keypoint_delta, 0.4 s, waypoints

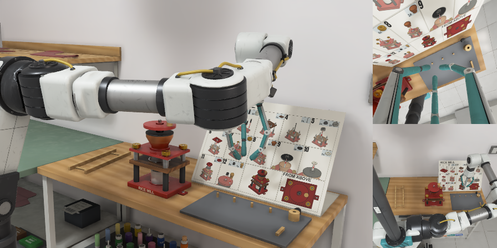R 169 321 1041, 0 100 0, -2 0 -100, 28, tips 0 -21 199, 17 10 199, -18 10 199. Base. Camera 471, 1 22 97, 100 -2 0

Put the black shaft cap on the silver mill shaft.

R625577439527500489482501512t500500500i499500500m500499500
